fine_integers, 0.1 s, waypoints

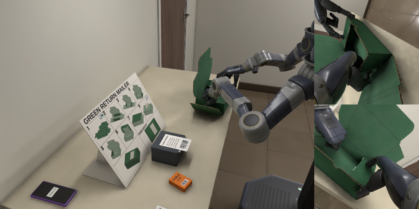R 465 -106 75, 27 7 -96, 94 22 28, 88, tips 14 -7 124, 23 96 126, 6 95 125, -9 40 62, -21 39 56. L 517 88 15, 46 10 -88, -4 99 9, 0, tips 15 -33 109, 20 -46 105, 7 -45 63, -10 -44 55, -23 -41 50. Base. Camera 202 1236 742, 40 -76 -51, -89 -46 -2
46519,-10644,7461,18318,23121,3302,8756,1421,-734,12444,2296,9559,12614,602,9485,12471,-941,3987,6198,-2082,3918,5606,51689,8843,1548,-192,26571,1374,0,1477,-3260,10910,2015,-4646,10511,666,-4513,6303,-1045,-4382,5502,-2263,-4136,5041,0,0,0

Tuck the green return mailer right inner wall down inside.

47149,-10995,5461,20608,23727,-58,8848,1531,-547,12546,2350,9690,12552,625,9651,12530,-1022,4069,6238,-2088,3993,5633,51536,8815,720,-134,26726,1104,0,2035,-5863,9106,2414,-3136,9238,665,-4469,6263,-983,-4272,5669,-2123,-4135,5077,6,-6,-3
